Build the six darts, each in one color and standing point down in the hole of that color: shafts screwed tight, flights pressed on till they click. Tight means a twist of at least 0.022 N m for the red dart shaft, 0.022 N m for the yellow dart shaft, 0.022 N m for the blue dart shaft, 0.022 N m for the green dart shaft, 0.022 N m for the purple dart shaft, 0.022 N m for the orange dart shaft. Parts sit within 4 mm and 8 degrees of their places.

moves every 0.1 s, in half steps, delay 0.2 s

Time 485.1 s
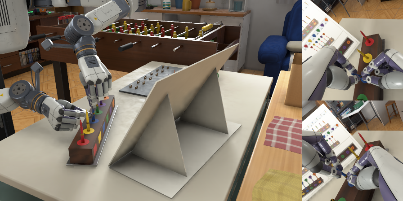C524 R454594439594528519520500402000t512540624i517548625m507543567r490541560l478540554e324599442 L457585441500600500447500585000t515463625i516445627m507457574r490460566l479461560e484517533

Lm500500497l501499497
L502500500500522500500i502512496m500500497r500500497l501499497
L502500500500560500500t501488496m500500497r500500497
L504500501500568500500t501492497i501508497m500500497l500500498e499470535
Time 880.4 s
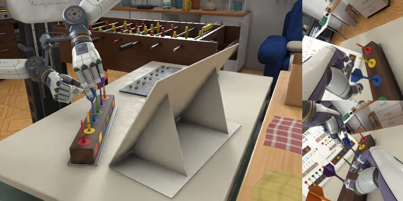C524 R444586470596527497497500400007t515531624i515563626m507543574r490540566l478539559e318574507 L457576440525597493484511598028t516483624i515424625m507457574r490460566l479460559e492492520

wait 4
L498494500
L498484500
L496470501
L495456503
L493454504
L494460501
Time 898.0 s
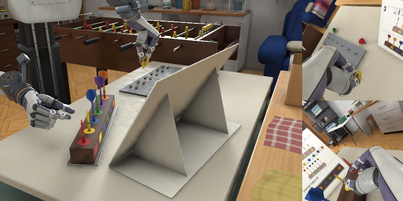C524 R443586425596528497497500400007t515531624i515563626m507543574r490540566l478539559e321567480 L495563482490599496417489445000t515468624i517454624m506455563r489457556l478458551e509483540

L465500448489536488500
L464500446487536488500
L465500448487536488500e481506477
L465500448488536490500e484506481
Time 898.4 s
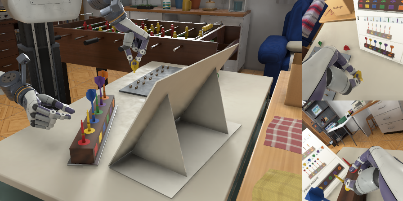C524 R443586425596528497497500400007t515531624i515563626m507543574r490540566l478539559e321567480 L487563471497599490405494470000t515468624i517454624m506455563r489457556l478458551e504482533

L465502448487536495500
L469502447483536497500
L467504448483538497500
L467504450484536499500
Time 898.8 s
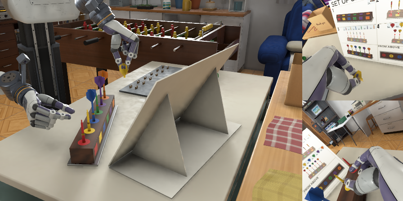C524 R443586425596528497497500400007t515531624i515563626m507543574r490540566l478539559e321567480 L480562459500598481400499495000t515468624i517454624m506455563r489457556l478458551e500483528

L473504461486528501500
L487502478492516502500
L497500495
hold
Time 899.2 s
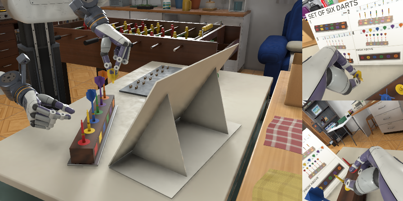C524 R443586425596528497497500400007t515531624i515563626m507543574r490540566l478539559e321567480 L474563449495596472402500520000t515468624i517454624m506455563r489457556l478458551e498484527

hold
L488502480494514499500
L475504458487528499500
L466506446484536499500
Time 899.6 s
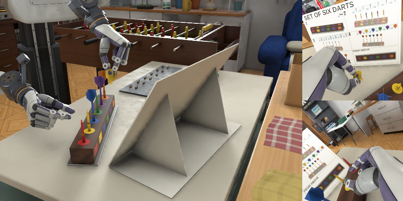C524 R443586425596528497497500400007t515531624i515563626m507543574r490540566l478539559e321567480 L473563448494595471403500522000t515468624i517454624m506455563r489457556l478458551e498484527

L466506446484538501500
L469510447484538501500
L471516447484536501500
L471526451484534501500
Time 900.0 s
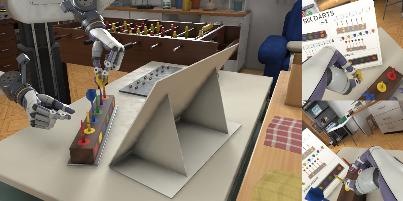C524 R443586425596528497497500400007t515531624i515563626m507543574r490540566l478539559e321567480 L468564439488593465409503540000t515468624i517454624m506455563r489457556l478458551e498487525

L475534458486530501500
L482534471490522502500
L490528482495514503500
L496514491
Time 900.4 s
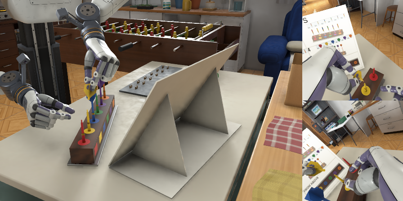C524 R443586425596528497497500400007t515531624i515563626m507543574r490540566l478539559e321567480 L461569428477588459423509563000t515468624i517454624m506455563r489457556l478458551e496493524

L499506496498502500500
hold
hold
L500500500505498497500
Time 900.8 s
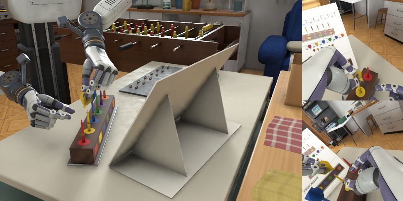C524 R443586425596528497497500400007t515531624i515563626m507543574r490540566l478539559e321567480 L459572425473587459427509568000t515468624i517454624m506455563r489457556l478458551e496497523

L500498498511498494500
L497496495520498488500
L494496493527498484500e466486472
L494496493531498483500e461488471
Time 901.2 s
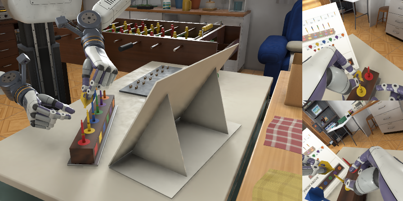C524 R443586425596528497497500400007t515531624i515563626m507543574r490540566l478539559e321567480 L459572425475589461427509567000t515468624i517454624m506455563r489457556l478458551e495495522

L497500495531498483500e462498473
L496496493529500482500e462510473
L495500495527500484500e467522478
L497502496520498488500t506473489i505521489
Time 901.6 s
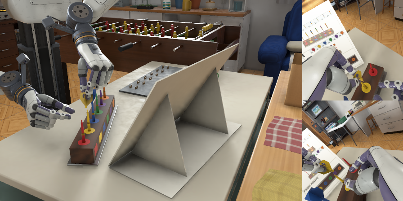C524 R443586425596528497497500400007t515531624i515563626m507543574r490540566l478539559e321567480 L459572425484596478426504568000t515468624i517454624m506455563r489457556l478458551e487493516

L498506498513498493500e481520490
L500506500
L500506500502500500500e500518500
Le503510504
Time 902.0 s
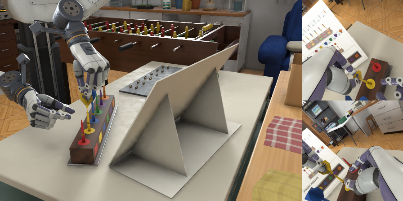C524 R443586425596528497497500400007t515531624i515563626m507543574r490540566l478539559e321567480 L458573424494600495426499567000t515468624i517454624m506455563r489457556l478458551e481497513

hold
hold
hold
L498502500e500506500
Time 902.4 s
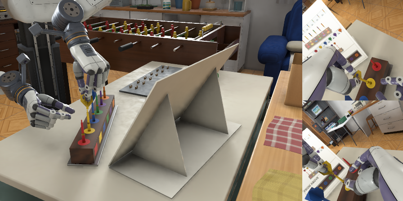C524 R443586425596528497497500400007t515531624i515563626m507543574r490540566l478539559e321567480 L459573424495600496426499567000t515468624i517454624m506455563r489457556l478458551e481499513

L498504500e502514502
L498506500e502522502
L500506500e503520504
L500506500e503518504
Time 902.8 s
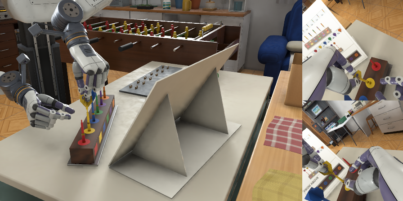C524 R443586425596528497497500400007t515531624i515563626m507543574r490540566l478539559e321567480 L458574424495600496426499567000t515468624i517454624m506455563r489457556l478458551e482500513

L502508502e503516504
Le503512504
L500506500
hold
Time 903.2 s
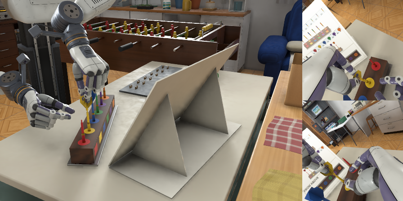C524 R443586425596528497497500400007t515531624i515563626m507543574r490540566l478539559e321567480 L458574424495600496426499567000t515468624i517454624m506455563r489457556l478458551e482504514

hold
L500508500
L500510500e500516502
L500514500e501524504
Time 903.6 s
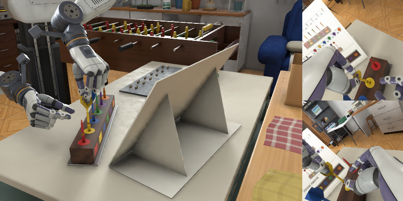C524 R443586425596528497497500400007t515531624i515563626m507543574r490540566l478539559e321567480 L458574424495600496426499567000t515468624i517454624m506455563r489457556l478458551e482504514

L502518500502500502500e498528502
L502520500e499526504
L502522500502500502500e499524504
L502520498e499522506
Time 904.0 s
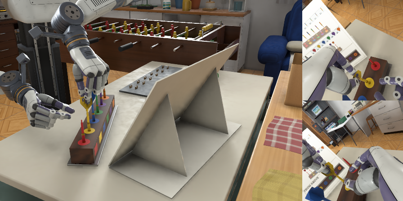C524 R443586425596528497497500400007t515531624i515563626m507543574r490540566l478539559e321567480 L458575424494600496426498567000t515468624i517454624m506455563r489457556l478458551e482507514

L502518500e499522504
L500516502e499522504
L500514500e499520504
L500508500e499518504
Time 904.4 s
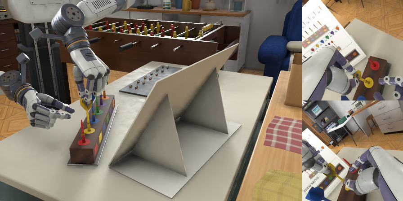C524 R443586425596528497497500400007t515531624i515563626m507543574r490540566l478539559e321567480 L458576424493600496426498567000t515468624i517454624m506455563r489457556l478458551e482511515

L500502500e501512504
L500500500e501508504
Le500502502
L500504500
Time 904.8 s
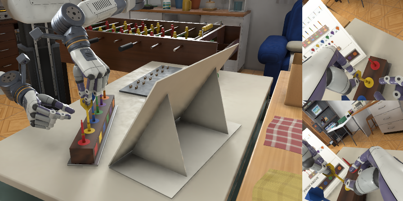C524 R443586425596528497497500400007t515531624i515563626m507543574r490540566l478539559e321567480 L458576424493600497426497567000t515468624i517454624m506455563r489457556l478458551e482514515

L500506500
hold
hold
Lt503486495i502511495
Lt500501500i500499500
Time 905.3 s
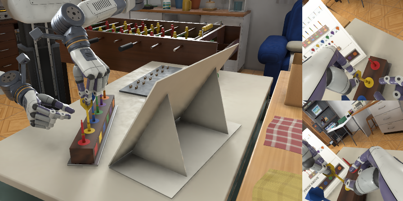C524 R443586425596528497497500400007t515531624i515563626m507543574r490540566l478539559e321567480 L458576424494600497426497567000t515468624i517454624m506455563r489457556l478458551e482514516

Lt500502500i500498501
Lt500504500i499497501
Lt500509500i498487501m500501503r500501502l500501501
Lt500523500i497470499m500501506r500500504l500501504
Lt500518500i498472500r500501504l500501503
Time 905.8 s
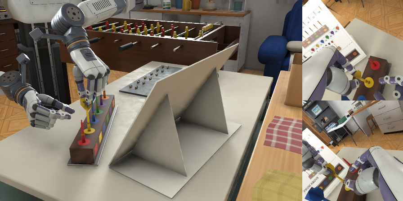C524 R443586425596528497497500400007t515531624i515563626m507543574r490540566l478539559e321567480 L458576424494600497426497567003t515471624i517450625m506455563r489457556l478458551e482514516

Lt500508500i499482499m500499504r501503504l501501505
Lt500496500i500496500m500500505r501502504
Li500501500m500501505r500502504l500500503
Lt500495500r500500502l500500502
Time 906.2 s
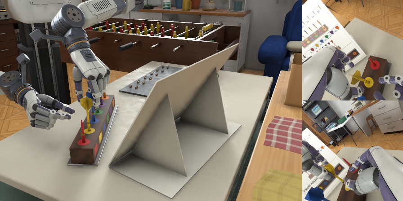C524 R443586425596528497497500400007t515531624i515563626m507543574r490540566l478539559e321567480 L458577424494600497426497567035t515489624i515423625m506455569r490459560l478460555e482515516

Lm500501502r500500502
Lm500500501r500500502
Ll501500501
hold
hold
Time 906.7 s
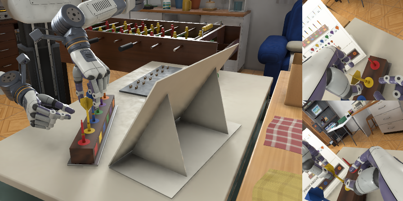C524 R443586425596528497497500400007t515531624i515563626m507543574r490540566l478539559e321567480 L458577424494600497426497567028t515482624i515424625m506456574r490460566l479460559e482515516

Ll500501501
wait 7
L500494500
L500484500
L502470502
L502456502
L502452500
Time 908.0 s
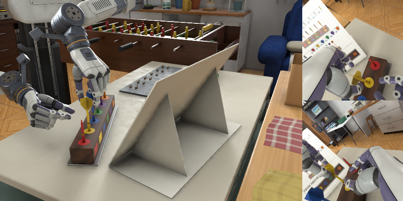C524 R443586425596528497497500400007t515531624i515563626m507543574r490540566l478539559e321567480 L458575424494600497426497567028t515482624i515424625m506456574r490460566l479461560e482514515

L502460500
L500478500
L500490500
hold
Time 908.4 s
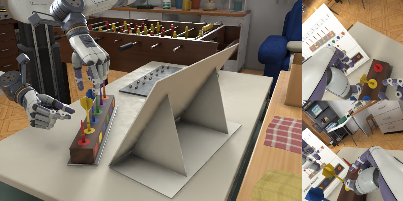C524 R443586425596528497497500400007t515531624i515563626m507543574r490540566l478539559e321567480 L459567424494600497426498567028t515482624i515424625m506456574r490460566l479461560e484509516

hold
L510504508500500502500
L521508520501496504500
L538514537500492508500
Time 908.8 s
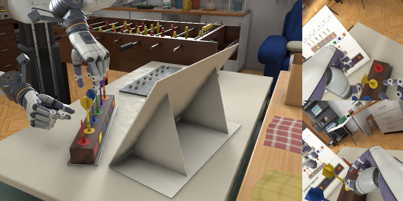C524 R443586425596528497497500400007t515531624i515563626m507543574r490540566l478539559e321567480 L459565424494600497426497567028t515482624i515424625m506456574r490460566l479461560e484508516

L553518550500490510500
L568522563500486512500
L576524572500484512500
L579526576501484514500e568522580
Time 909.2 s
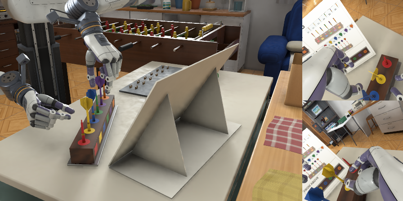C524 R443586425596528497497500400007t515531624i515563626m507543574r490540566l478539559e321567480 L467569433488599496423493563028t515482624i515424625m506456574r490460566l479461560e492510522

L581528577501484514500
L579528576499484515500
L579528574499484515500
L581528577499482515500
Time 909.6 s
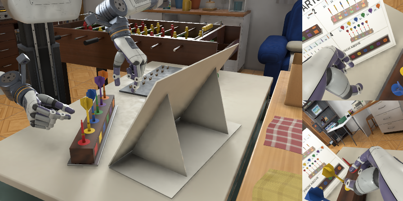C524 R443586425596528497497500400007t515531624i515563626m507543574r490540566l478539559e321567480 L483574448479598494417486554028t515482624i515424625m506456574r490460566l479461560e506514538

L579526576499484513500
L579526578499484513500
L579528576497484513500
L581528577497482513500
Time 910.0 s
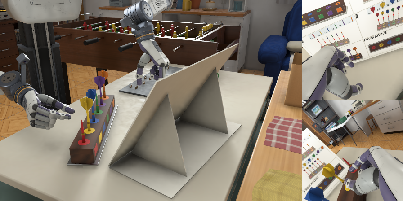C524 R443586425596528497497500400007t515531624i515563626m507543574r490540566l478539559e321567480 L499579464471595490413478544028t515482624i515424625m506456574r490460566l479461560e516516557

L579528578497482513500
L579526578497484513500
L577528576497484513500
L581528577497484513500
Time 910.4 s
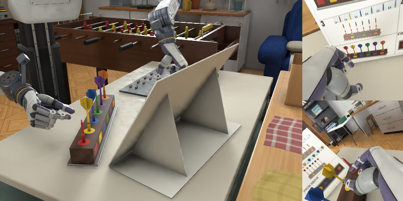C524 R443586425596528497497500400007t515531624i515563626m507543574r490540566l478539559e321567480 L515585480464592483410470533028t515482624i515424625m506456574r490460566l479461560e520517576

L579528578495484513500
L579526578495482513500
L577526576494482511500
L571524569494484511500
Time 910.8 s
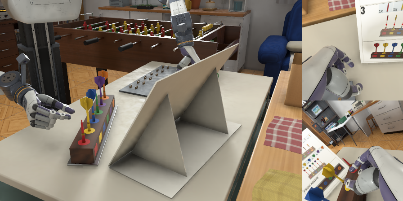C524 R443586425596528497497500400007t515531624i515563626m507543574r490540566l478539559e321567480 L532591496457587476410463524028t515482624i515424625m506456574r490460566l479461560e521517592

L562522561496488509500
L543514542497492507500
L528510529499494504500
L513504514
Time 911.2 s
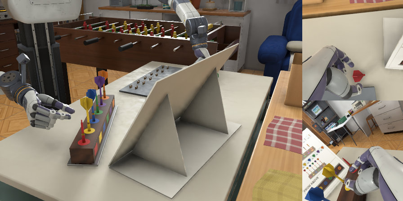C524 R443586425596528497497500400007t515531624i515563626m507543574r490540566l478539559e321567480 L545595509454583468411457516028t515482624i515424625m506456574r490460566l479461560e520516602

L505502503500498500500
hold
hold
L496506499
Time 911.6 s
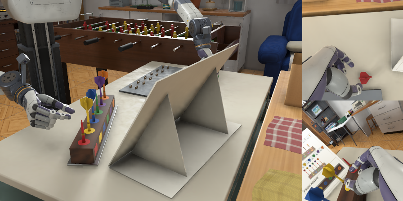C524 R443586425596528497497500400007t515531624i515563626m507543574r490540566l478539559e321567480 L548596511453582467412456515028t515482624i515424625m506456574r490460566l479461560e519516604

L491514496
L486524491500498498500
L483532487
L481534486
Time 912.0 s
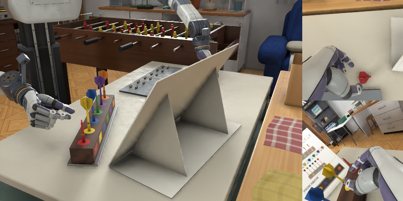C524 R443586425596528497497500400007t515531624i515563626m507543574r490540566l478539559e321567480 L547597511453582467412456514028t515482624i515424625m506456574r490460566l479461560e519517604

L485530487500498500500
L488524490
L491518494
L493512495
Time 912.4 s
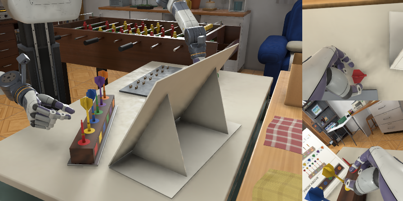C524 R443586425596528497497500400007t515531624i515563626m507543574r490540566l478539559e321567480 L544604508454582466411456514028t515482624i515424625m506456574r490460566l479461560e519520601

L495508497
hold
hold
Lt500496500i500504500
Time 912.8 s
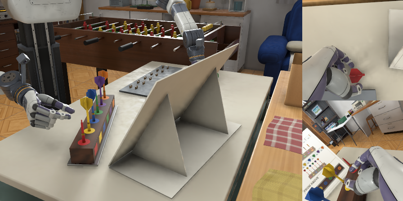C524 R443586425596528497497500400007t515531624i515563626m507543574r490540566l478539559e321567480 L542606507455582465411457513027t515482624i515425625m506456574r490460566l479461560e519521600

hold
Lt500496500
Lt500497500i500503500
Lt500497500i500503500
Lt500497500
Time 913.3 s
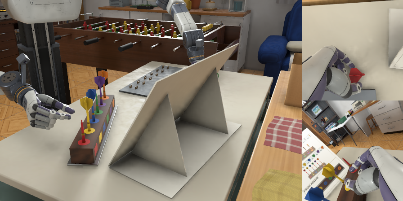C524 R443586425596528497497500400007t515531624i515563626m507543574r490540566l478539559e321567480 L542606507455582466411457513021t515479624i515429625m506456574r490460566l479461560e519521599

Lt499497500i499503500
Lt499497500i499503500
Lt500497500
Lt500502500i500504500
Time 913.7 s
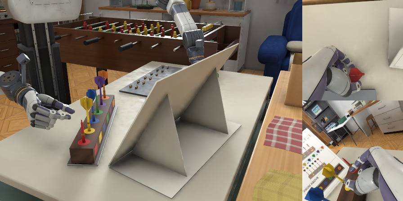C524 R443586425596528497497500400007t515531624i515563626m507543574r490540566l478539559e321567480 L542607507455582466411456513016t515475624i515432625m506456574r490460566l479461560e519522599

hold
Li500504500
Li500504500
Li500504500
Li500504500
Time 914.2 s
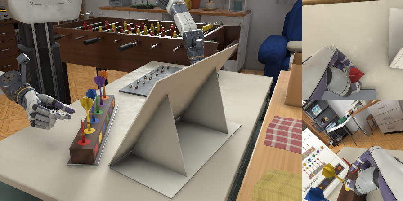C524 R443586425596528497497500400007t515531624i515563626m507543574r490540566l478539559e321567480 L542607507455582466411456513015t515476624i515436625m506456574r490460566l479461560e519521599

Li500504500
Li500504500
Li500504500
Li500504500
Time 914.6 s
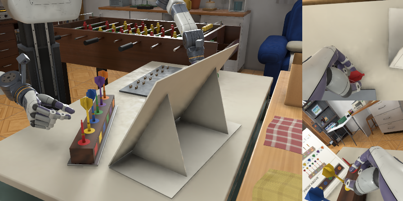C524 R443586425596528497497500400007t515531624i515563626m507543574r490540566l478539559e321567480 L542607507455582466411456513013t515477624i516441625m506456574r490460566l479461560e519521599

Li500505500
hold
Lt500496500i500503499
Lt501490499i501507497m500500498r500499498l500500498
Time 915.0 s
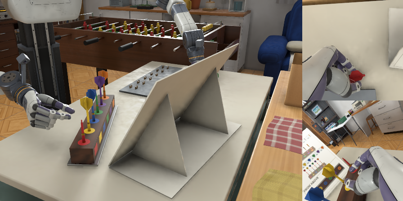C524 R443586425596528497497500400007t515531624i515563626m507543574r490540566l478539559e321567480 L542607507455582466411456513011t515477624i516445626m506456574r490460566l479461560e519521599

Lt500494500i500502500m500500501r500499500l501500500
Lt500495500
Lt500499500i500499500m500500501l500500501
Lt501495499i501506497m500500498r500500499l500499499
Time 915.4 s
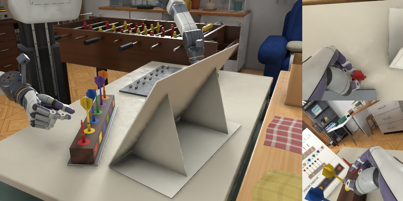C524 R443586425596528497497500400007t515531624i515563626m507543574r490540566l478539559e321567480 L542607507455582466411456513002t515471624i517450624m506456573r490460565l479461559e519521599

Lt501492497i502509495m500500497r500500497l500500497
L500498500t501489497i501506496m500500497
L500494500t501486497i501507497m500500497r500500497l501500497
L500484500t501493500i501505499m500500497r500500497
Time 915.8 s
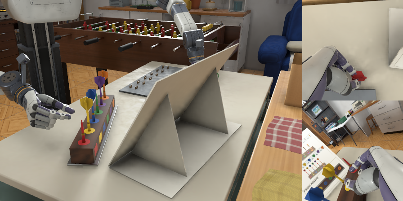C524 R443586425596528497497500400007t515531624i515563626m507543574r490540566l478539559e321567480 L542607507455582466411456513002t515471624i517453624m506456573r490460565l479461559e519521599

L500474500i501507498m500500497l501499498
L500468500m500500497r500500497l500500498
L500470500i501508497m500500497r500499498l500499498
L500478500
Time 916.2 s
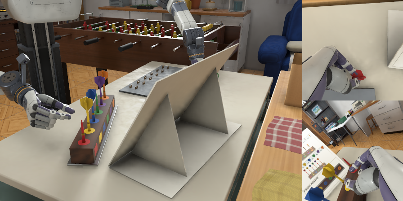C524 R443586425596528497497500400007t515531624i515563626m507543574r490540566l478539559e321567480 L542604507455582466411456513000t515468625i517450625m506456569r490460561l479460556e519520600

hold
hold
hold
L497496496500496500500t501489497i502511496m500499499r499499499
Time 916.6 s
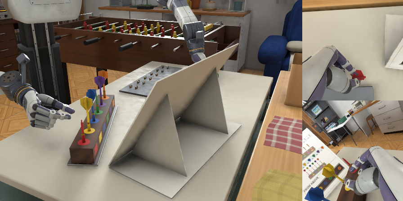C524 R443586425596528497497500400007t515531624i515563626m507543574r490540566l478539559e321567480 L542599507455582466411456513000t515469625i517451625m506456566r491459559l479460554e519518602

L492488491502490500500t501487496i502513495m500499498r499499498l500499499e503490495
L485478485504482499500l500499498
L477470478506474499500m500500498r500499498
L472462473508466498500t502486496r500499498
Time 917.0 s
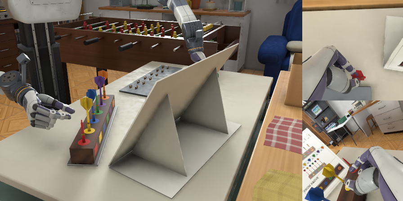C524 R443586425596528497497500400007t515531624i515563626m507543574r490540566l478539559e321567480 L541597506456583464410456508000t515469625i517452625m506455565r490458558l479459553e519518601

L469456468508464498500t502485495i502513494l500500499
L468454466508462498500m500499499
L466456466508460498500t502482495i502516493
L466456466510460498500t503482494i500519490
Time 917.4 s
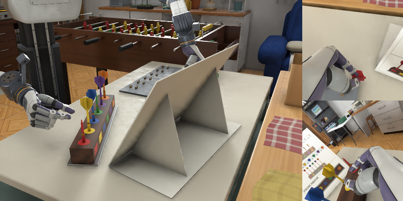C524 R443586425596528497497500400007t515531624i515563626m507543574r490540566l478539559e321567480 L536589500467585459411458485000t515468624i520452625m506456564r490457556l478458551e520516597

L466456466510460500500t504480493i500522488
L466454466508462498500t506477491i504524487
L466456466508462498500t506474490i505526486
L466456466510460498500i505525487
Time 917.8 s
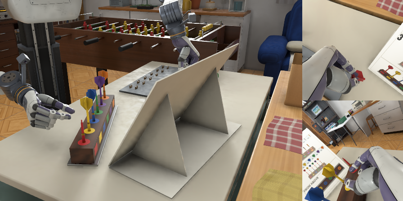C524 R443586425596528497497500400007t515531624i515563626m507543574r490540566l478539559e321567480 L529580493480588457419460458000t513467624i517452624m506454563r490457556l478458551e521516587

L468456466510460500500t507475490
L466460464508462500500t507472489i505526485
L468466464508462500500
L468478466509462502500t507474491i504523488e483488428
